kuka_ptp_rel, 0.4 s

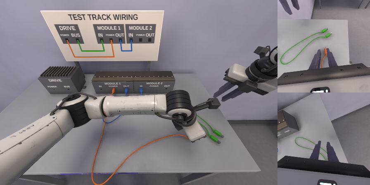R joints 62 63 -47 106 -107 94 62, 509 -352 141, 31 2 -95, -43 -89 -16, 26. L joints 66 -2 -81 96 -124 72 21, 371 -215 63, 15 -50 -85, -96 -29 0, 25. Torso joints 377. Base. Head 3 45. Camera 152 5 499, 71 4 -70, 6 -100 0

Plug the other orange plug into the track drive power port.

L: PTP_REL {A1 -0.79, A2 -1.12, A3 -1.17, A4 -1.89, A5 -0.31, A6 -1.51, A7 -1.71}
